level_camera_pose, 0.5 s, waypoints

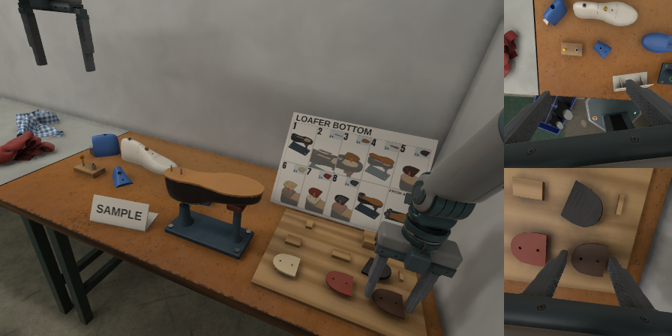R 330 485 368, 0 100 0, 93 0 -37, 70. L -474 145 750, 0 100 0, 99 0 -16, 128. Base. Camera 521, 4 48 88, 100 -9 0
R583621342500600500593500463070 L381536438500600500599500484128 B500500500

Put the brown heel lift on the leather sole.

R583622342500600500593500463060 L381536437500600500599500484128
